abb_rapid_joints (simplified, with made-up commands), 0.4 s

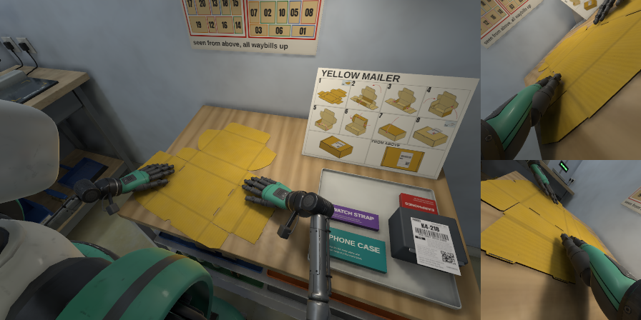R joints 11 37 -1 104 83 -71 -61, 467 -220 742, 11 24 -96, 40 88 27, 30, tips 55 104 74, 27 144 96, 5 154 101, -18 145 98, -40 121 88. L joints -19 26 2 135 31 -50 -10, 408 190 741, 25 -10 -96, -87 40 -27, 31, tips 56 -104 74, 27 -145 96, 5 -155 100, -18 -145 97, -40 -122 85. Torso joints 189. Base. Camera 102 -326 1392, 61 30 -73, 35 -93 -9
T_ROB_R: MoveAbsJ [10.5,37.5,-1.0,103.5,82.5,-70.7,-60.7], v10, fine, tool0;
T_ROB_R: g_MoveTo 30.2;
T_ROB_R: Set_thumb [55.2,104.2,74.1];
T_ROB_R: Set_index [26.9,144.2,96.4];
T_ROB_R: Set_middle [4.9,154.5,100.7];
T_ROB_R: Set_ring [-17.9,144.7,97.5];
T_ROB_R: Set_little [-39.7,121.0,87.7];
T_ROB_L: MoveAbsJ [-18.8,26.3,1.9,134.7,31.2,-49.6,-9.7], v10, fine, tool0;
T_ROB_L: g_MoveTo 30.7;
T_ROB_L: Set_thumb [55.6,-104.2,74.0];
T_ROB_L: Set_index [27.1,-144.5,96.0];
T_ROB_L: Set_middle [4.5,-155.2,100.1];
T_ROB_L: Set_ring [-17.8,-145.3,96.9];
T_ROB_L: Set_little [-39.8,-122.5,85.0];
Set_torso [189.5];
Set_base [0.0,0.0,0.0];

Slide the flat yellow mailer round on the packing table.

T_ROB_R: MoveAbsJ [27.0,34.3,-9.7,88.0,81.3,-75.1,-64.8], v200, fine, tool0;
T_ROB_R: g_MoveTo 25.9;
T_ROB_R: Set_thumb [55.2,104.2,74.0];
T_ROB_R: Set_index [27.1,142.9,97.7];
T_ROB_R: Set_middle [1.9,147.8,107.2];
T_ROB_R: Set_ring [-18.4,143.3,98.5];
T_ROB_R: Set_little [-40.1,122.7,85.2];
T_ROB_L: MoveAbsJ [-19.1,21.9,0.1,135.7,23.7,-51.9,-5.9], v50, fine, tool0;
T_ROB_L: g_MoveTo 26.7;
T_ROB_L: Set_thumb [55.4,-104.3,73.9];
T_ROB_L: Set_index [26.7,-142.2,98.1];
T_ROB_L: Set_middle [4.8,-149.5,106.6];
T_ROB_L: Set_ring [-17.8,-143.3,98.9];
T_ROB_L: Set_little [-40.1,-122.8,85.0];
Set_base [0.0,0.2,0.0];
